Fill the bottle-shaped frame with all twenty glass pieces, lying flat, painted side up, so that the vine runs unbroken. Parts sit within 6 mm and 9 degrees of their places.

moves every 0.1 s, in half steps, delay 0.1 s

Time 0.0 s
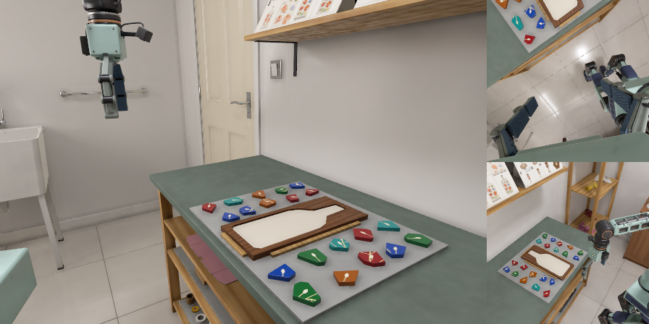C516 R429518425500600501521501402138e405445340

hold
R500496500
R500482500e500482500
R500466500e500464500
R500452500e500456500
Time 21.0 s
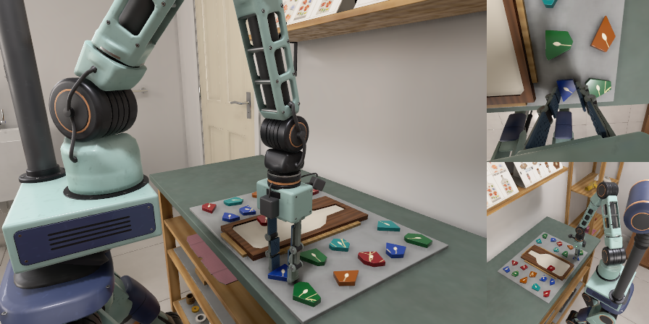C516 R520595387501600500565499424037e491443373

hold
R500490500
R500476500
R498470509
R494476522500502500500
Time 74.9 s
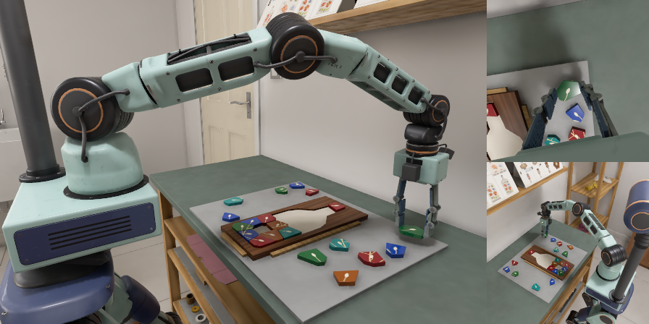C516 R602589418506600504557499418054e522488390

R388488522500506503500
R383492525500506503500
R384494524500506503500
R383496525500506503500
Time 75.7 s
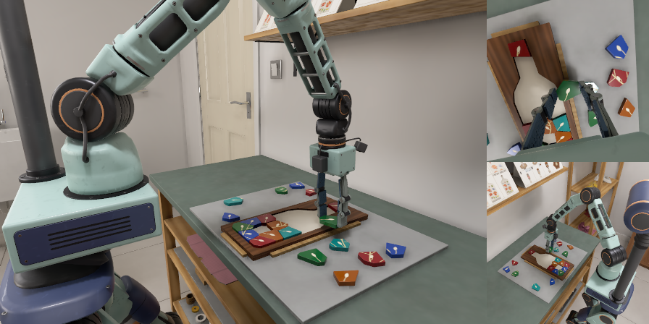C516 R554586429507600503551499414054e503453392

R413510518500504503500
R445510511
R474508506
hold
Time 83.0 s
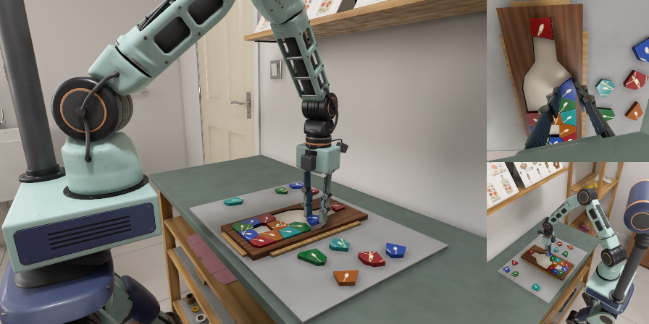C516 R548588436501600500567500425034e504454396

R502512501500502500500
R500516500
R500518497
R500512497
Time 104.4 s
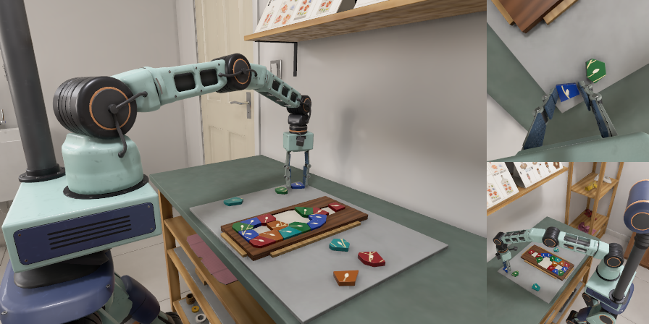C516 R550594518501600501402501482047e492498456

R500498500
R500484500
R501470498500498500500
R502470489500488500500
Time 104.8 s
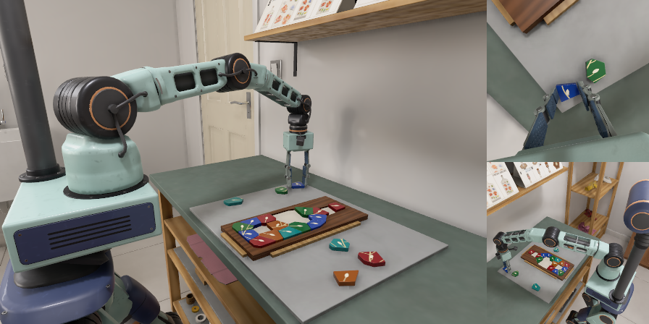C516 R550593518501600501402501482047e492497456

R506480471500472500500
R513484442502448501500
R520484416500426503500e525428447
R522488405499416502500e530434438
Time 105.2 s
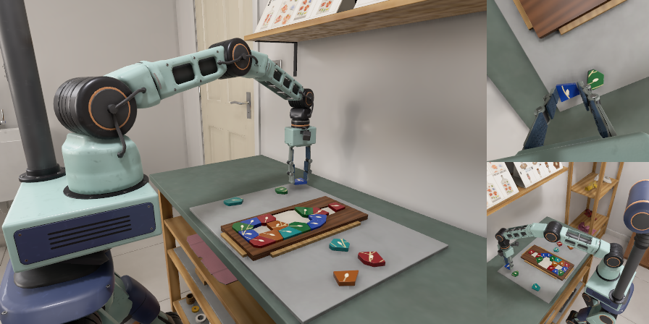C516 R552588511501600501408501461047e493487452

R522492405499416502500
R520494406499416502500
R522494405499414502500
R522498405500414500500
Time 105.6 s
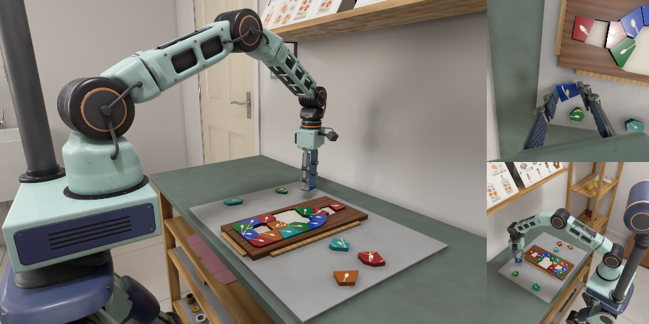C516 R557586490500600501449501414047e499474439

R520500406500416500500
R520502406500414500500
R522506411500418500500
R516508432499440502500
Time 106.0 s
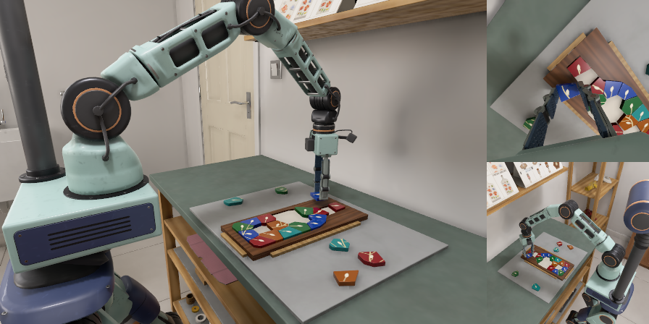C516 R561586469501600501511501401047e504467424

R510510458499462502500
R503508481498482499500
hold
hold
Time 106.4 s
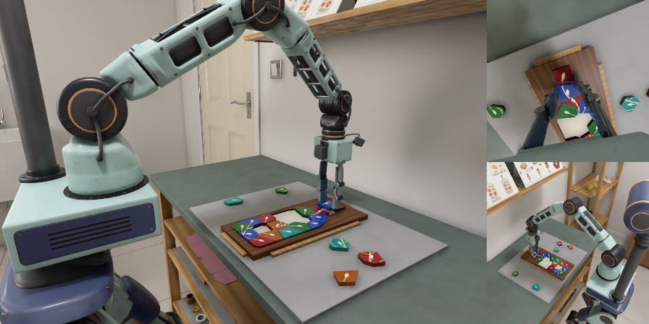C516 R564588459500600501542500409047e507466416

R502498501500500500500
hold
hold
R502502501
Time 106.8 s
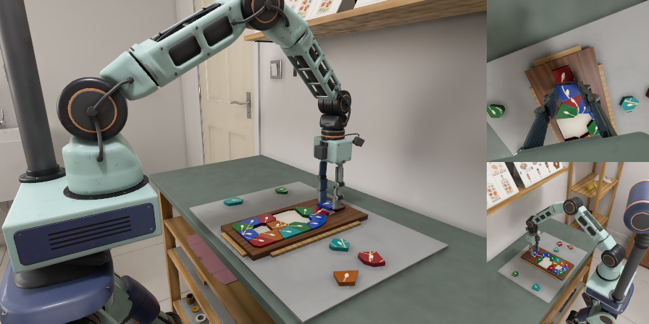C516 R564588459501600500542500409047e507466416

R502504501
R502508501
R500510503
R500514500
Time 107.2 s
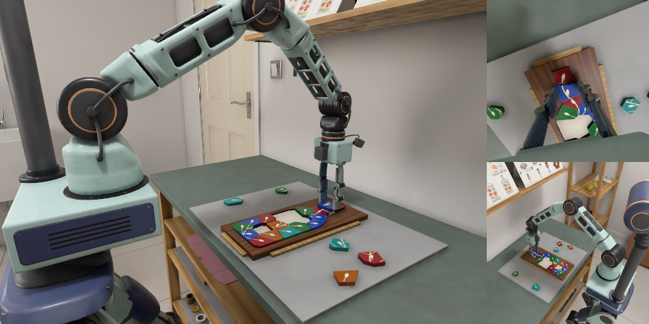C516 R564589459501600500542500409047e508467416

R500516500
R500510500
R500504500500500500510
R498500499500500500506
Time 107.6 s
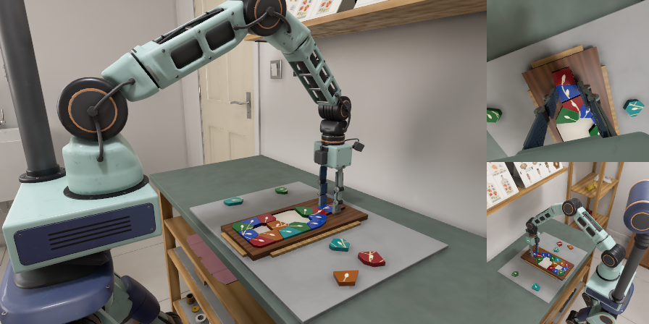C516 R564592459501600501542500409047e508468417

hold
hold
R500498500
R500486500
R499472502500498500513
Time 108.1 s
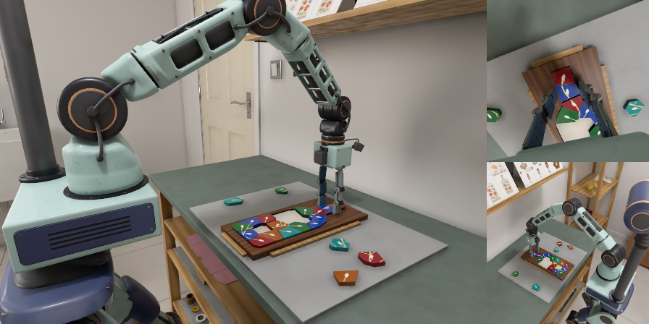C516 R564592459501600501542500409053e508468417

R488474505500488500500
R470484511500474500500
R439490521500450500500
R413492530500428500500e480466493
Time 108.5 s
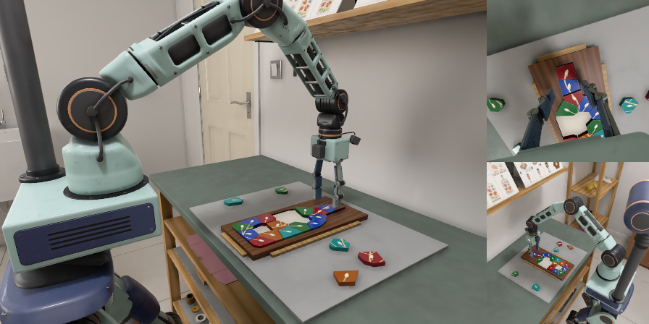C516 R561587460501600501551500414066e506464416

R402494537500418500500e478468494
R402496534499418502500e479474500
R400498535499418502500
R403500535499418502500
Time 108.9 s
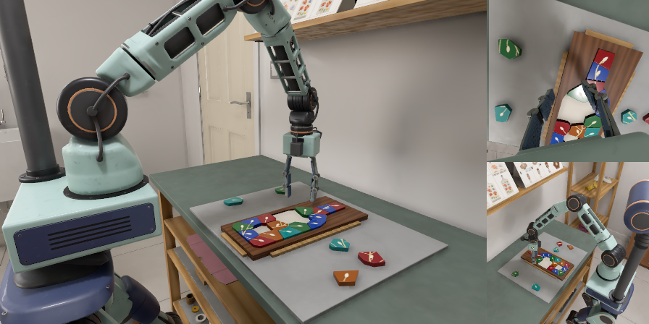C516 R541586468501600501590499456066e501457415

R402502534499418502500
R400504535500418503500
R400504535502418501500
R405506534500420500500
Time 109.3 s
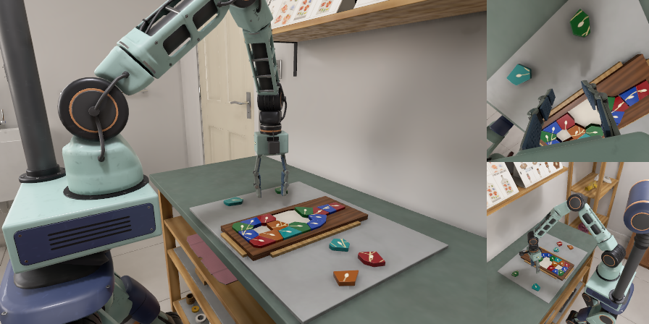C516 R519586475501600500599499517066e497454418

R400508535500418500500
R405512534499422502500
R429512523499442502500e501512520
R457512516502464501500
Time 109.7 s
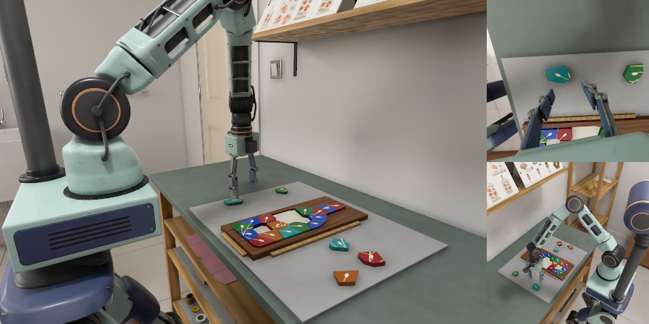C516 R498588483501600500571499571066e494453424

R481508507502484501500
hold
hold
hold
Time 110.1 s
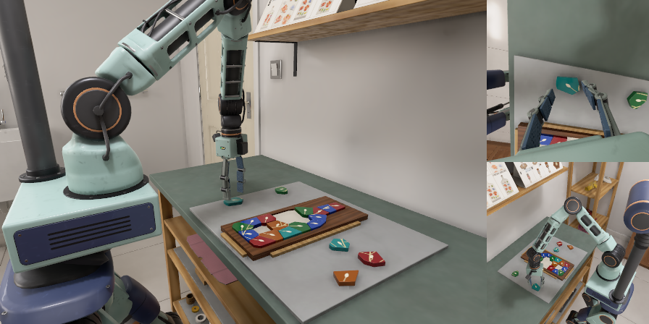C516 R492590485501600500558499582066e494455426

R500512500
R500522500
R500524500
R500518500
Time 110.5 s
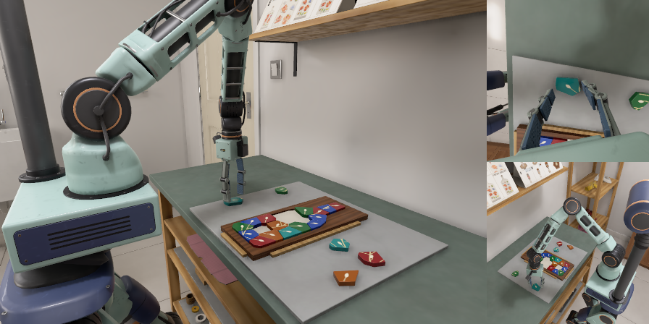C516 R493592485501600501558499581066e495456427

R500512500
R500506500500500500484
hold
hold
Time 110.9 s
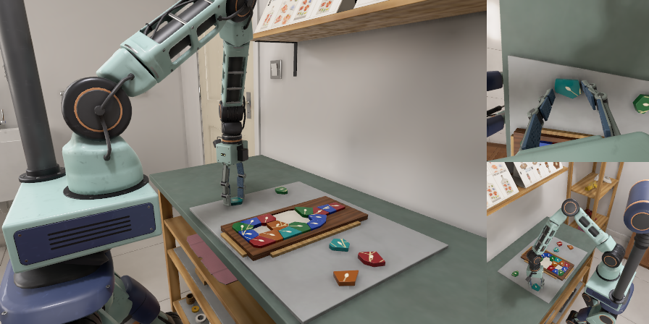C516 R493595485500600501558499581066e495458428

hold
hold
hold
R500498500500500500493
R500484500500500500504
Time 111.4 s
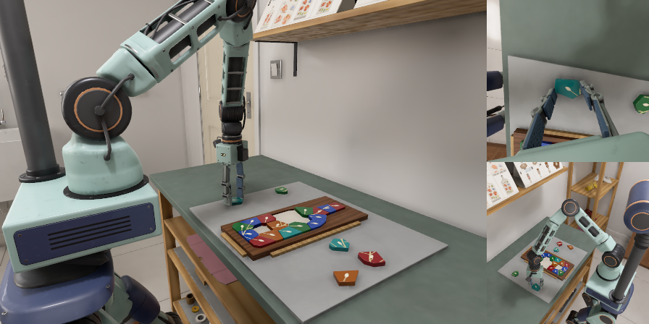C516 R493595485500600500558499581056e495458428

R501470498500502500500
R512470492500512500500
R522480484500526500500
R542486470499554502500
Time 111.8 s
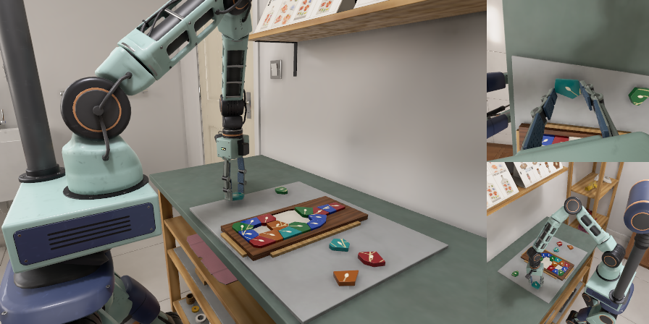C516 R494590484501600501563499577056e494455425

R559486456499576502500
R569488448500586500500
R569492448500588500500
R567494450498588499500
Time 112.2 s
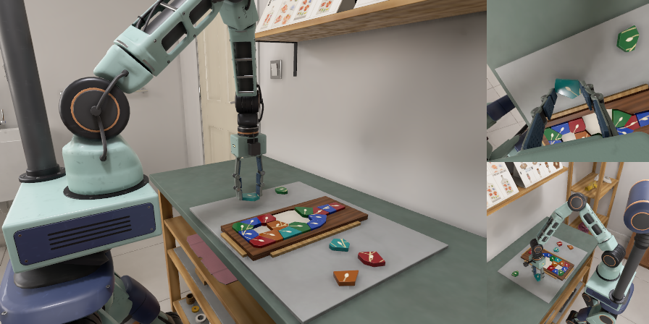C516 R507587474500600501595500531056e493451420

R569496451498588499500
R569498451498588499500
R567500450500588500500
R567502450501586498500e510502482
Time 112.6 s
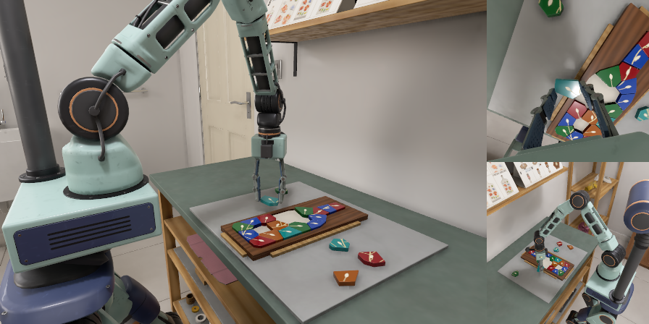C516 R522586463500600500594500465056e493449416

R566504451500584497500
R547510464498562499500
R530510478500538500500
R514506491500518500500
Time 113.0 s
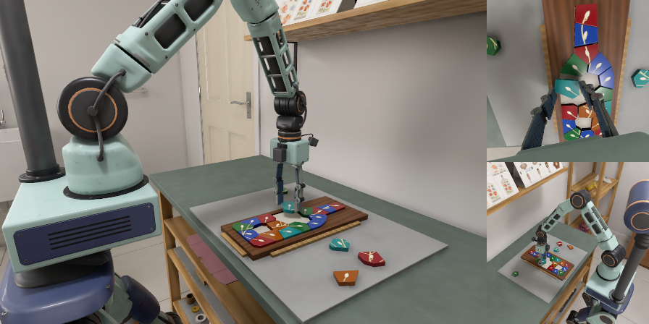C516 R534588455500600500563500422056e496450413

R505502497
R500500500
hold
hold
hold
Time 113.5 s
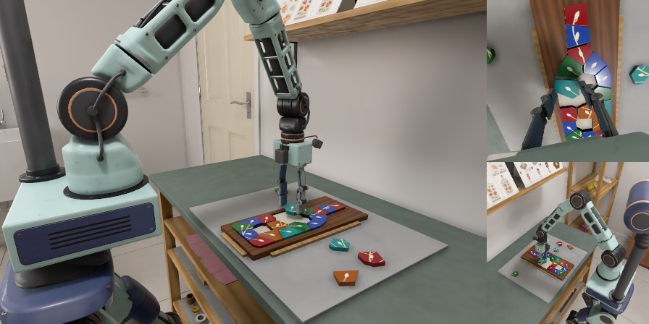C516 R535588454501600500559500419056e496450413

R500506500500502500500
R502512501
R503516503
R503516503
R502512504
